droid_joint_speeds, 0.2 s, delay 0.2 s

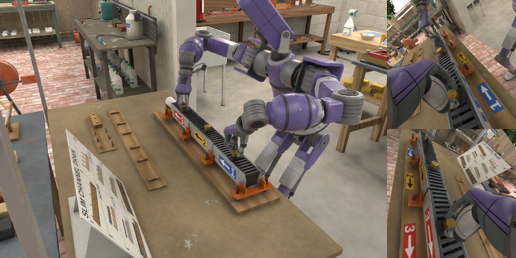R joints 149 73 -119 124 95 -48 3, 451 -198 131, 0 0 -100, 68 73 0, 16, tips 13 29 124, 24 60 125, 2 60 125, -10 43 56. L joints 129 60 -100 88 130 -75 -72, 495 239 132, 0 0 -100, 8 100 0, 17, tips 14 -29 124, 25 -59 124, 8 -63 125, -10 -43 55. Torso joints 399. Base. Camera 1104 970 728, -45 -76 -47, -86 51 0

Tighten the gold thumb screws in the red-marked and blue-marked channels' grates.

[-0.34, -0.02, 0.45, 0.49, -1.39, -0.63, 2.44, 0.99, 0.000, 0.000, 0.000, 0.000, 0.000, 0.000, 0.000, 0.000, 0.000, 0.000, 0.000, 0.000, -0.13, -0.53, 0.12, -0.67, 0.09, -0.98, -1.24, 0.98, 0.005, 0.003, 0.004, 0.000, 0.000, 0.000, -0.001, 0.009, -0.004, 0.000, 0.000, 0.000, -0.002, 0.000, 0.000, 0.00]
